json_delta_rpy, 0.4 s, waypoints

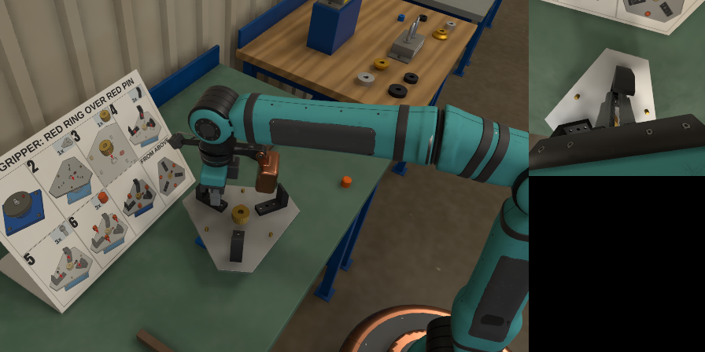R 556 381 94, 0 0 -100, 77 -64 0, 8. Base. Camera 4 715 832, 54 -45 -72, -57 -82 8

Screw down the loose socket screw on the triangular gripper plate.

{"arm": {"position": {"x": -0.3, "y": 0.3, "z": 0.5}, "rotation": {"roll": 0.0, "pitch": 0.0, "yaw": -0.2}, "grip": 0.20}, "base": {"forward": -0.1, "left": -0.2, "turn_left": 0.0}}
